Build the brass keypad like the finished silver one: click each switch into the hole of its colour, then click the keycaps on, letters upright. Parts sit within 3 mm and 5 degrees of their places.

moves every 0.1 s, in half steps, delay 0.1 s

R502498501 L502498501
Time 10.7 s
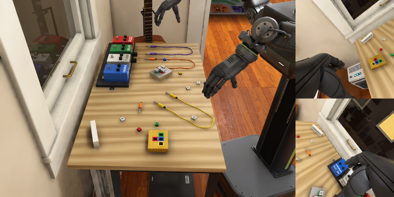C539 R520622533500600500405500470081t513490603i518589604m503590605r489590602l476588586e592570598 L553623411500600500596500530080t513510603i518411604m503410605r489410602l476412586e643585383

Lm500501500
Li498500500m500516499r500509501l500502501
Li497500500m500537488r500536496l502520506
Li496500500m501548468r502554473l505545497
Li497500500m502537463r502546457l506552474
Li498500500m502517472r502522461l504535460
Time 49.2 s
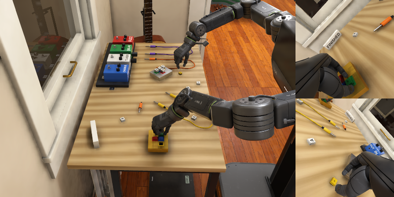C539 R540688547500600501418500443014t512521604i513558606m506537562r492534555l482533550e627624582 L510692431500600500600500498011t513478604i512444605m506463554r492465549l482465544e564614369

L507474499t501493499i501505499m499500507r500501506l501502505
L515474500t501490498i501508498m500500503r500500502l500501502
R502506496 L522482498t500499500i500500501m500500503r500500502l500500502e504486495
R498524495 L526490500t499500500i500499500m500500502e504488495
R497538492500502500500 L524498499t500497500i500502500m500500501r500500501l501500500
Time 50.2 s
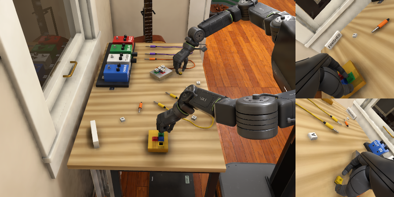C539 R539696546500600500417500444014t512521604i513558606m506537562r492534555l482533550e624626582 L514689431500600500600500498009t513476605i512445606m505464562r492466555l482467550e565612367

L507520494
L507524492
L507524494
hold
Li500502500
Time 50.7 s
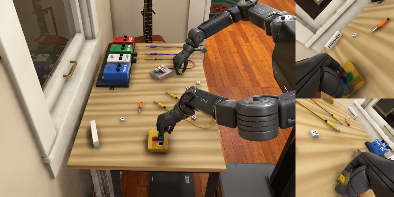C539 R540697546500600500417500444014t512521604i513558606m506537562r492534555l482533550e624627582 L514690431498600501600502498010t513476604i512444605m505464563r492466555l482467550e566613367

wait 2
Li501503500
hold
R499498497
R497498497 L507522494
Li500504500
hold
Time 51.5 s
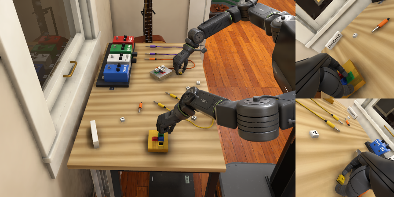C539 R539697546500600500417500444014t512521604i513558606m506537562r492534555l482533550e623627581 L514690431498600501600502498010t513476604i513444605m505464563r492466555l482467550e566613367

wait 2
Rt500505500i500494500 L507504494500504496500t500504500i500499501
L509484493500510496500
Ri500494500 L509454493500524496500i500499500e517464479
Rt501504500i501494500 L515424491499538497500i499499500e529446466
Rt500504500i501494500 L529398486500554500500e547432448
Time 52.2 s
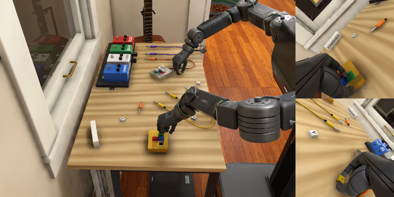C539 R539697546500600500417500444007t512525604i513552606m506537562r492534555l482533550e623627581 L515688430499600500600501493014t513480604i513443606m505464563r492466555l482467550e567611365

Rt500501500i500496500 L550394477500564500500i500498500
Rt501504499i501494498m500500499 L576416462500570500500
Rt501508497i501492496m500500497r499500498l500500498 L598444449501572498500e596486401
Ri501493497 L615474441501574498500e603518400
R503496499t501511497i501492497m500500497r500500497 L622488439501574498500e612542399
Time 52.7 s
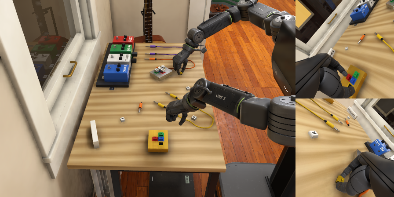C539 R539697546500600500417500444004t513526604i513549605m506537561r492534554l482533549e623627581 L527670424500600500586500449015t513480604i513441606m505464563r492466555l482467550e583602346

R503480499i501492498m500500497l501500498 L624496438500574500500e617554409
R502460496500502500500t500509498r500500498 L627500437500574500500
R500434485500506500500i501491497m500500497r500500498l501501498 L627500437501576498500
R496420468500510500500 L626500439501574498500
R488426433500514500500t501508498m500500498r500500498l500500498 L612500446501568498500
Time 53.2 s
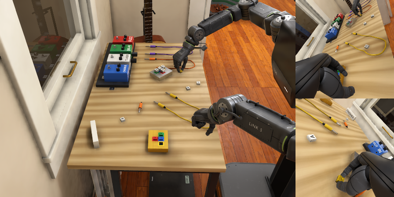C539 R539690545500600500416500445003t512527604i513549606m506537557r492534551l483533546e625625582 L551669410499600500550500413015t513480604i513441606m505464563r492466555l482467550e607612329

R480444399500516500500 L599502454501558498500
R475468371500518500500 L575502464501546498500
R473486359500520500500e409518469 L556502473499534497500
R473494353499520502500e396520458 L535500484499520497500
R473498353499520502500
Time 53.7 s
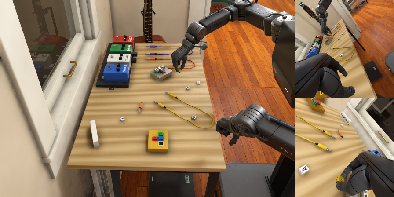C539 R534682524501600501410501455004t512527605i513549605m506537555r492533549l482533545e611627578 L568669402499600500517501401015t513480604i513441606m505464563r492466555l482467550e621619325

R474498351499520502500 L508500497
R473500353499520502500
R474500351499520502500
R473498353499518502500
R473498353499518502500e395522386
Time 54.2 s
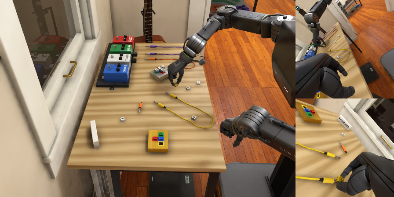C539 R527682494500600501405500468004t512527605i513549605m506537555r492533549l482533545e588633563 L569669401500600500514500401015t513480604i513441606m505464563r492466555l482467550e622619325

R475498354500518500500e402514376
R476500352500520500500e406488369
R476500352499520502500e414464361
R475500354499518502500e423444350
R474498356499518502500e437434343
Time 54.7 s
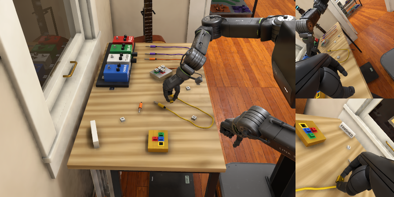C539 R520682464501600501402501481004t512527605i513549605m506537555r492533549l482533545e568631537 L569669401500600500514500401015t513480604i513441606m505464563r492466555l482467550e622619325

R474498356499518502500e453434339
R474496358499520502500e470456335
R472496357499520502500t502509498i501492498m500500499r500501499l500501500e487486331
R473500359499518502500e503514337
R479510377499516502500e516530355
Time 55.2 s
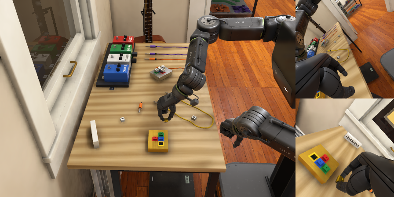C539 R513682435500600501400501494004t513527605i513549606m506537555r492534549l482533545e561623504 L569669401500600500514500401015t513480604i513441606m505464563r492466555l482467550e622619325

R484522401497514501500e523544375
R492532441497510501500e521548422
R497538471r499501499l500501499e516546455
R499530493
hold
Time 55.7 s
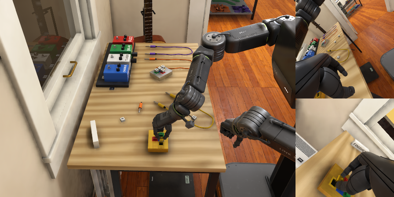C539 R510686419500600501400500502003t513527605i513549606m506537554r492535549l482534544e563630488 L569669401500600500514500401015t513480604i513441606m505464563r492466555l482467550e621619325

R501506503
hold
hold
hold
hold
R503498503
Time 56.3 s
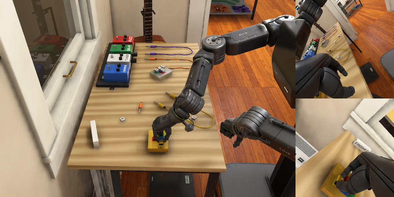C539 R510688419500600500400500502003t513527605i513549606m506537554r491535548l482535544e564632488 L569669401500600500514500401015t513480604i513441606m505464563r492466555l482467550e621619325

R503498508 L503498503
L502498505
R503498508
hold
hold
hold
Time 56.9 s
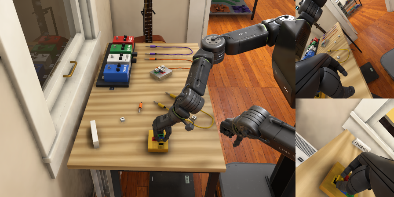C539 R510688420500600500400500502003t513527605i513549606m506537554r491535548l482535544e564632489 L569669401500600500514500401015t513480604i513441606m505464563r492466555l482467550e621619325

R501502503
R498506504
R498510504
R498510504
R501510503
R502508501
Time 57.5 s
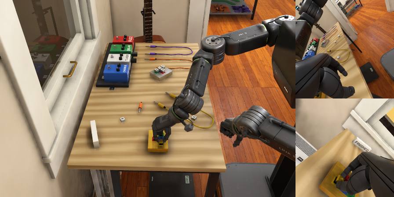C539 R510690420500600500400500502003t513527605i513549606m506537554r491535548l482535544e564633489 L569669401500600500514500401015t513480604i513441606m505464563r492466555l482467550e621619325

R502508501
R502508501
hold
hold
hold
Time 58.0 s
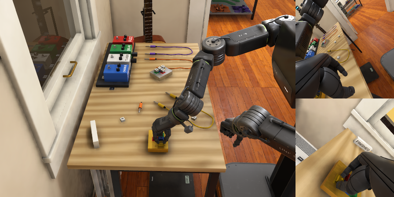C539 R510691420500600500400500502004t513527605i513549606m506537554r491535548l482535544e564634488 L569669401500600500514500401015t513480604i513441606m505464563r492466555l482467550e621619325

Rt500507498i501494498
Rt500502499i500498499
Rt500499500i500501500
Rt500499500i500502500
Rt500498500i499503500
Rt500498500i499503500
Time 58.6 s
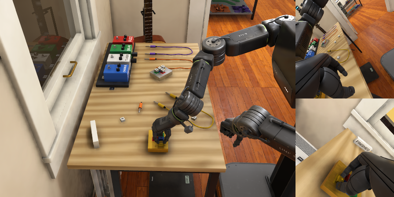C539 R510691420500600500400500502005t513525605i513550606m506537554r491535548l482535544e564634488 L569669401500600500514500401015t513480604i513441606m505464563r492466555l482467550e621619325

Rt500495500i499507500m500500501r500500501l500500501
Rt500495500i499508500m500501503l500498502
Rt500495500m500500504r500499505l501498503
Ri499506500l500499502
R503500503t500496500i500504500l500500502
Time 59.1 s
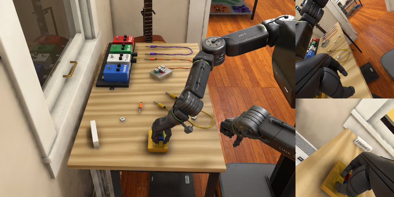C539 R510692420500600500400500502011t513523604i513555605m506538557r491535550l482533545e564634488 L569669401500600500514500401015t513480604i513441606m505464563r492466555l482467550e621619325

R503488503t500502500i501500500m499499504r500500504l500500504
R503476503t501508499i501493499m499499502r500500501l501500502
R510472502t501510499i501492499m500500499r500500498l501501499
R519476501m500500497r500500498l501500498
R528486501t499498501i499503501m500500502r500500502l500500502
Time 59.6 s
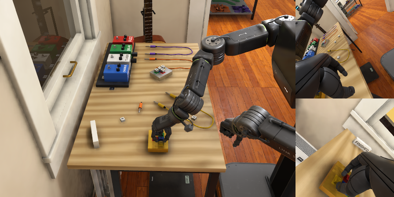C539 R510689420500600500400500502005t513527604i513552604m505536560r491534554l482533549e564633489 L569669401500600500514500401015t513480604i513441606m505464563r492466555l482467550e621619325

R528494501t499494501m500500502r500499502l500500501
R522500500i499504501m500501503r500500502l500500501
R512504503m500500502r500500501l500500501
R506508502
R503512503
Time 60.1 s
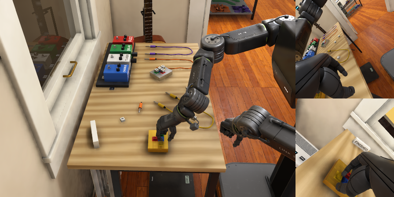C539 R514688419500600500400500502009t512524604i513555605m505537561r491534555l482533549e563632490 L569669401500600500514500401015t513480604i513441606m505464563r492466555l482467550e621619325

R505516504
R506520507
R508524507
R506526507
hold
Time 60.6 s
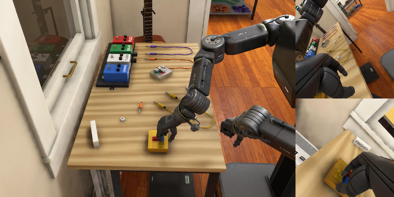C539 R514689420498600500400498502010t512524604i513556605m505536562r491534555l482533550e563633491 L569669401500600500514500401015t513480604i513441606m505464563r492466555l482467550e621619325

hold
Ri500498501
hold
Ri500497501
hold
R504516506t500496500i499502501
R504500506502504494500
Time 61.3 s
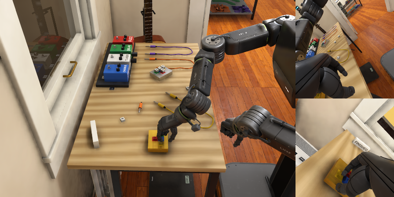C539 R514689420497600500400497502010t512524604i513556605m505536562r491534555l482533550e563633491 L569669401500600500514500401015t513480604i513441606m505464563r492466555l482467550e621619325

R503474510502510494500i499503500e497478497
R501440513502518496500i499503500e494456493
R502408527501528498500e491414501 L498498510500496500500
R506392550501534498500i500501500e492376514 L490496524500490500500
R504406580501540498500e495364533 L474498543500480500500
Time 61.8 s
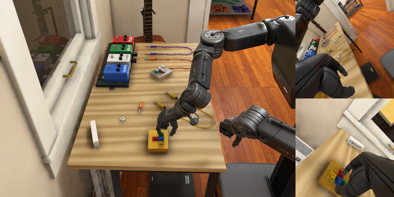C539 R515680422499600500401499512016t512520604i512560606m505536562r491534555l482533550e562628491 L569669402500600500515500401015t513480604i513441606m505464563r492466555l482467550e621619325

R501436610501542498500e499378556 L455498562500470500500
R499466631500544500500e504396569 L441500582499460502500
R500486643500544500500e509406568 L430500597499452502500e378442552
R501494647500544500500e517408563 L423498609499446502500
R503496648501544498500e522414557 L419498614502444501500
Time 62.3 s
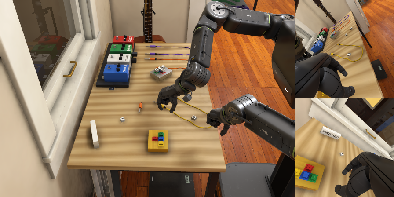C539 R515670444499600500408499540016t512520604i512559606m505536562r491534556l482533550e562604502 L559669416501600499538499408015t513480604i513441606m505464563r492466555l482467550e605612330

R502496650501544498500e521434560 L418498616504442502500
R501496647501544498500e517458570 L418498618503442503500
R501498647501544498500e517474576 L417498620503442503500
R501498647503544499500e520470567 L416496621501442503500
R503498648503544499500e523472565 L422498613501444503500
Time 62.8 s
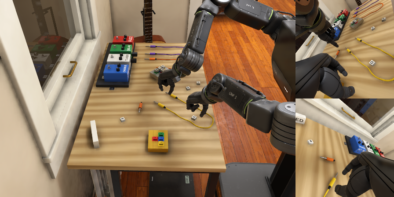C539 R516670476500600500426500567016t512520604i512560606m505536562r491534556l482533550e568590518 L541669441501600499574499432015t513480604i513441606m505464563r492466555l482467550e575602355

R503498646502544501500e524478568 L431498600501450503500
R503498637500542500500e522492569 L447500578503460503500
R502498622500536500500e519498564 L462504556501472503500
R501498598500530500500 L478506534501482503500
R503498572502522501500
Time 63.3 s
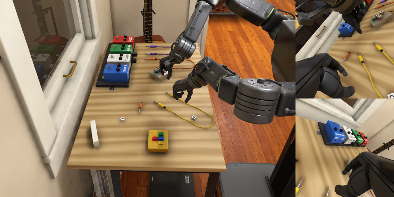C539 R517669503500600500447500585016t512520604i512559606m505536562r491534556l482533550e573587532 L530670457501600500589499454015t513480604i513441606m505464563r492466555l482467550e564603374

R502500548503514499500
hold
hold
R503500503500502500500
hold
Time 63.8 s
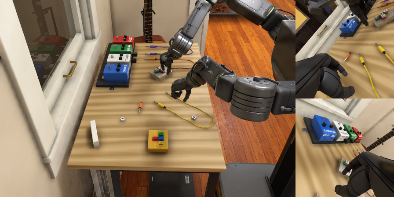C539 R517670509500600501452500588016t512520604i512559606m505536562r491534556l482533550e574587535 L530670458500600500590500456015t513480604i513441606m505464563r492466555l482467550e564603375

hold
R503498499
hold
R502498496 L501500498
R502498496 L502500496
R502498496
hold
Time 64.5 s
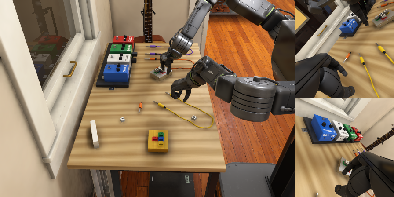C539 R517670508500600500453500588016t512520604i512559606m505536562r491534556l482533550e574587535 L530670457500600500590500456015t513480604i513441606m505464563r492466555l482467550e564603375

hold
R503498499
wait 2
B495506492
B485518476
B475531459
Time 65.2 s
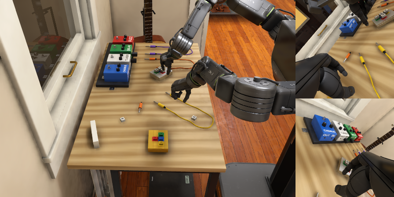C539 R519670509501600500454500589016t512520604i512559606m505536562r491534556l482533550e578587534 L530671458500600500589500454015t513480604i513441606m505464563r492466555l482467550e564603374

B469539449
B467542446
B470538450
B477529462
B488515480
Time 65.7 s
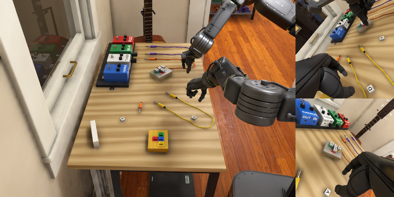C539 R545669510500600501470499595016t512520604i512559606m505536562r491534556l482533550e607587526 L548670458500600501580501440015t513480604i513441606m505464563r492466555l482467550e565604371

hold
hold
hold
L505496498
hold
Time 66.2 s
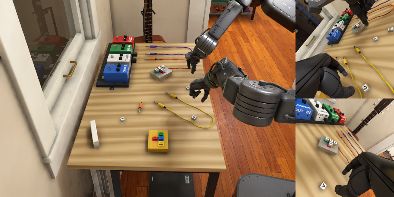C539 R547670511501600500472500596016t512520604i512559606m505536562r491534556l482533550e608587525 L548671459500600500578500438015t513480604i513441606m505464563r492466555l482467550e565604371

hold
hold
hold
hold
hold
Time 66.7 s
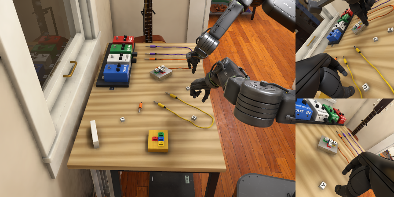C539 R547670511500600500472500596016t512520604i512559606m505536562r491534556l482533550e608587525 L549670458500600500578500438015t513480604i513441606m505464563r492466555l482467550e565604371

R500510500 L500510500
R498526504 L497526503
R498550506 L495550502
R498568504 L497566503
R499578502 L498574499
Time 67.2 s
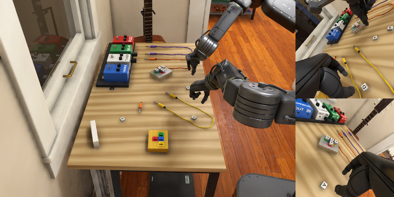C539 R547674512500600500472500596016t512520604i512560606m505536562r491534556l482533550e606591525 L548675459500600500578500438015t513480604i513441606m505464563r492466555l482467550e564608372

R501576498e474544489 L503574499e495544513
R503562499499500502500e479536489 L503562499
R503546499 L503548499
R503528499
L503514499
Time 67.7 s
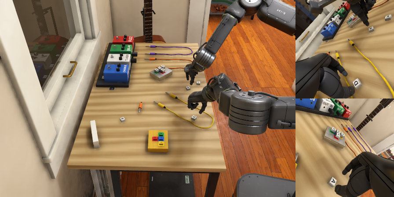C539 R547687512500600500472500596016t512520604i512559606m505536562r491534556l482533550e603597524 L548687459500600500578500438015t513480604i513441606m505464563r492466555l482467550e563614374

R503504499
hold
hold
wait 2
L497512503
L493526506
